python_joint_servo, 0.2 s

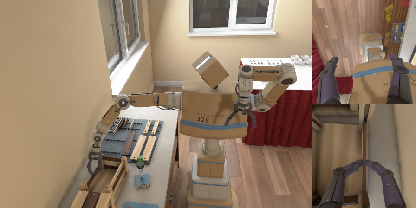R joints -52 111 -14 65 0 22 -156, 348 -735 85, 41 -12 -90, -12 -99 8, 2, tips 0 -9 145, 0 10 146. L joints 151 17 -94 108 -84 59 -87, 251 132 438, 0 0 -100, 0 -100 0, 126, tips 0 75 146, 0 -74 147. Torso joints 534. Base. Camera 1462 -80 1271, -85 -17 -50, -16 98 -6
right.servo_j([-0.916, 1.930, -0.241, 1.140, 0.003, 0.389, -2.716])
right.gripper.move(0.002)
right.move_thumb(0.000, -0.009, 0.145)
right.move_index(0.000, 0.010, 0.146)
left.servo_j([2.644, 0.292, -1.635, 1.889, -1.462, 1.038, -1.516])
left.gripper.move(0.126)
left.move_thumb(0.000, 0.075, 0.146)
left.move_index(0.000, -0.074, 0.147)
torso.move(0.534)
base.move(0.000, 0.000, 0.000)

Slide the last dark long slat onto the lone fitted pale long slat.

right.servo_j([-0.921, 1.930, -0.237, 1.137, 0.003, 0.391, -2.715])
right.gripper.move(0.005)
right.move_thumb(0.000, -0.010, 0.145)
right.move_index(0.000, 0.011, 0.145)
left.servo_j([2.644, 0.290, -1.636, 1.887, -1.462, 1.039, -1.517])
